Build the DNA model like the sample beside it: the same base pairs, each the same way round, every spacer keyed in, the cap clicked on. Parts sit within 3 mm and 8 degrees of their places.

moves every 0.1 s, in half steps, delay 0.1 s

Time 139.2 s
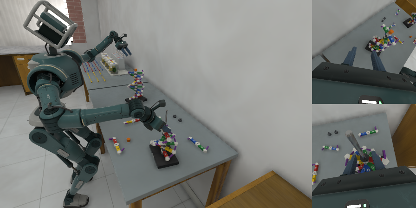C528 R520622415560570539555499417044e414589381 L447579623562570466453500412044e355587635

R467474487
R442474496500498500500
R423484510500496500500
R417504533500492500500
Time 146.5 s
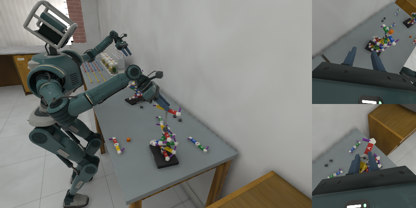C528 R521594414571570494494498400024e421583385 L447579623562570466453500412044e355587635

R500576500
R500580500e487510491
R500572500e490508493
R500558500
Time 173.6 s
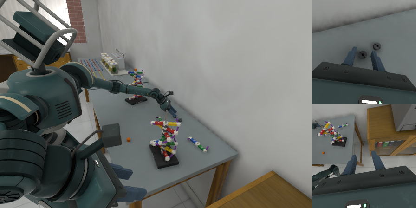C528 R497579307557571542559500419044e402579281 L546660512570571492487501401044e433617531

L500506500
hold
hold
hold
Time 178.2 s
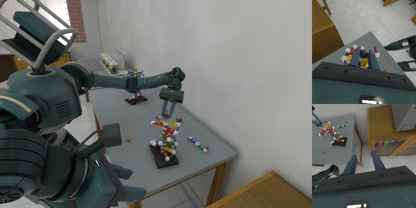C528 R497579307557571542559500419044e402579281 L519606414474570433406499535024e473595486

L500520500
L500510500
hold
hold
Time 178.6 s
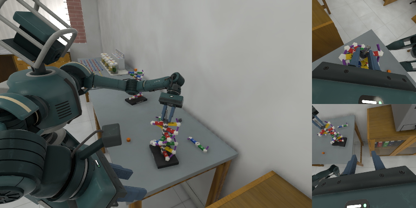C528 R497579307557571542559500419044e402579281 L519610414475570433406499535024e472597486

L500500500500502500520
hold
L501500498500500500500
hold
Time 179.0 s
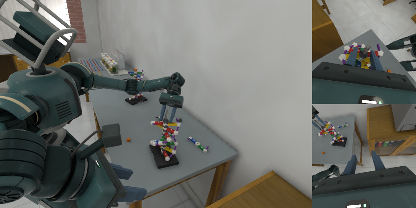C528 R497579307557571542559500419044e402579281 L519610414474570433406499535044e472597486

hold
hold
L503494509
L507484525
L509486547500496500500e497500522
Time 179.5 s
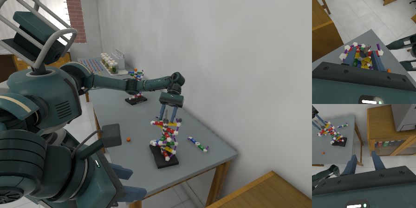C528 R497579307557571542559500419044e402579281 L520609415474570433406499535044e472596486

L508500569500490500500
L508522591500480500500
L506540604500470500500
L503552604500460500500
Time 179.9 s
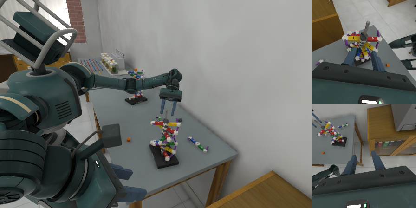C528 R497579307557571542559500419044e402579281 L521612434484570430402499521044e467602501

L501554593500454500500
L500552580500452500500
L501548573500452500500
L500546570500450500500
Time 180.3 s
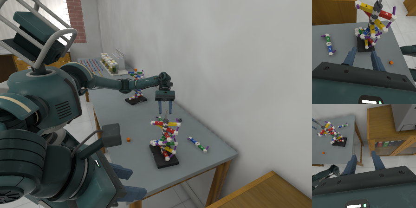C528 R497579307557571542559500419044e402579281 L521624453510570430401500485044e451610520

L501546569500450500500
L500548570500450500500
L499552575500452500500
L501558583500454500500
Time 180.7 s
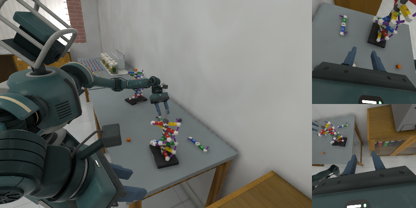C528 R497579307557571542559500419044e402579281 L521634469536570438413500450044e435612533

L500568592500456500500
L499570587500464500500
L499566572500476500500
L500552549500486500500
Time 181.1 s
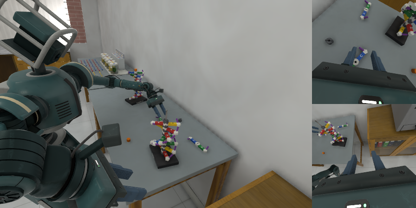C528 R497579307557571542559500419044e402579281 L520648487551570450430500429044e422610540

L499540526e487512498
L499526509
R500500500
hold
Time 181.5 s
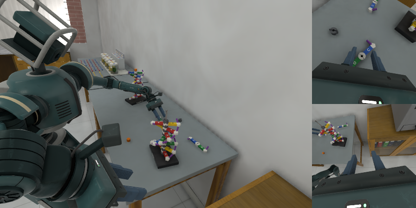C528 R497579307557571542559500419044e402579281 L520654490552570451432500427044e420612540

hold
L500516500
L500532500
L500536500
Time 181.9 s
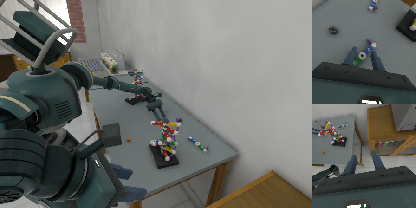C528 R497579307557571542559500419044e402579281 L520657490552570451431500427044e420612539

L500528500500500500471
L500516500
hold
hold
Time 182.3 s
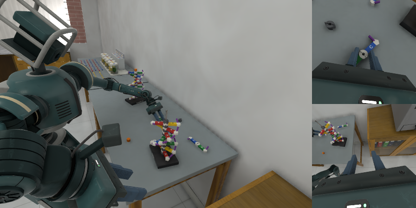C528 R497579307557571542559500419044e402579281 L520662490552570451431500427024e420615538

hold
hold
L498498499
L499482497
L501458491
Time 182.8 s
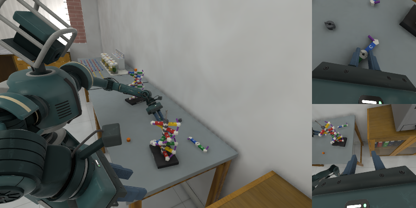C528 R497579307557571542559500419044e402579281 L520661490552570451431500427024e420615538

L500432471500506500500
L501416450500514500500
L500408432500524500500
L500406420500534500500
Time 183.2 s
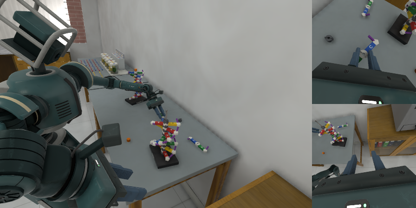C528 R497579307557571542559500419044e402579281 L520646482548571448427500432024e423612539

L497408416499542502500
L498414418499548502500
L499422424498550499500
L498430428498550499500
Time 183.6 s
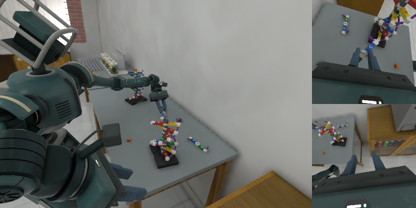C528 R497579307557571542559500419044e402579281 L521625463526570434407499463024e442610529

L497434430500550500500
L497434430500548500500
L497430427500548500500
L497424423500548500500
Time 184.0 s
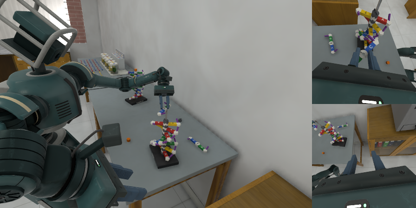C528 R497579307557571542559500419044e402579281 L520610447499570429400499500024e459604514

L498420418500542500500
L499418417500536500500
L498428428500526500500
L499442441498518499500
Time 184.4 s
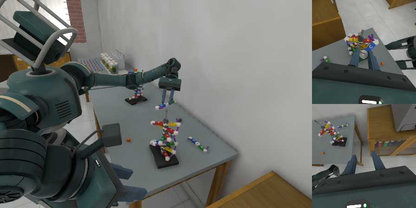C528 R497579307557571542559500419044e402579281 L520595432480570431403498526024e469593499

L501460460498510499500
L501474474500506500500
L501488488
hold
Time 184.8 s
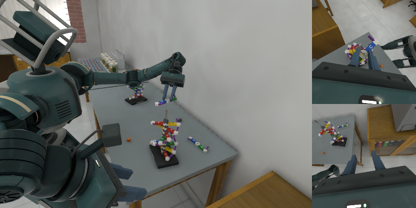C528 R497579307557571542559500419044e402579281 L520587424475570433406499533024e474584488

hold
hold
L500500500
L500500490500502500500
L498500472
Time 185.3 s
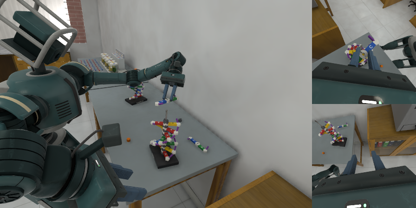C528 R497579307557571542559500419044e402579281 L520587424476570433406499533024e474584488

L495504458500504500500
L495512455500504500500
L496518463
L498522482500502500500
